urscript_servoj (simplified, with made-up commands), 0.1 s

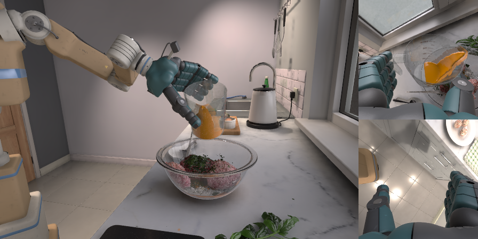R joints 38 27 85 45 -100 20, 650 -252 208, 30 31 -90, 95 -13 28, 156, tips 0 -96 181, 43 93 184, 14 93 184, -14 93 184, -43 93 184. L joints 9 55 107 3 -92 129, 510 660 254, 36 74 -57, 63 -64 -43, 153, tips 0 101 178, 43 -78 184, 14 -78 184, -14 -78 184, -43 -78 184. Torso joints 680. Camera 1054 293 351, -86 46 -23, 48 88 -4
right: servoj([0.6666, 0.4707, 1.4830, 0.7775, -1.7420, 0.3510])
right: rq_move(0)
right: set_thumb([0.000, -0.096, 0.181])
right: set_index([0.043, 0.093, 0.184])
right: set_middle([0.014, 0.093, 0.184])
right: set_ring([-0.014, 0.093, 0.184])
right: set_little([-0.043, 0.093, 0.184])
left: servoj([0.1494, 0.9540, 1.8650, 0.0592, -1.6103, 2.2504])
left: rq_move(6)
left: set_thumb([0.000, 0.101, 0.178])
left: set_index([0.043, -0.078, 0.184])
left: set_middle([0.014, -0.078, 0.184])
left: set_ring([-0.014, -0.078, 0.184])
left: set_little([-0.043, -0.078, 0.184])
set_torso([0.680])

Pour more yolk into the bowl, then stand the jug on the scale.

right: servoj([0.6669, 0.4710, 1.4818, 0.7782, -1.7414, 0.3504])
left: servoj([0.2037, 0.8702, 1.8725, 0.0387, -1.6027, 2.2792])
left: rq_move(30)
left: set_thumb([0.000, 0.082, 0.186])
left: set_index([0.043, -0.066, 0.186])
left: set_middle([0.014, -0.064, 0.186])
left: set_ring([-0.014, -0.068, 0.186])
left: set_little([-0.043, -0.068, 0.186])
